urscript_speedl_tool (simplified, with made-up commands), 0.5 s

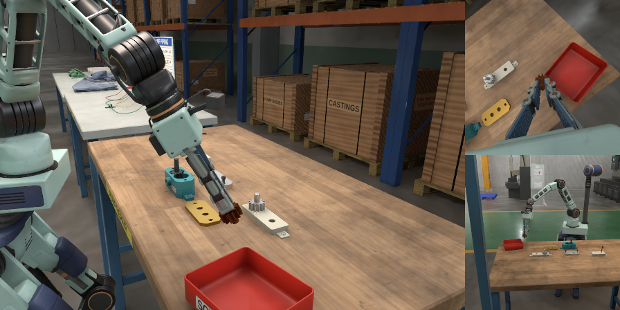R -19 284 601, 47 88 4, 6 1 -100, 13. Base. Camera 431, 0 31 95, 100 0 0

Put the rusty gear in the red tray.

speedl(in_tool([0.009, 0.169, 0.094, -0.63, 0.26, 0.97]), a=5)
rq_move(249)
set_base([0.000, 0.000, 0.000])
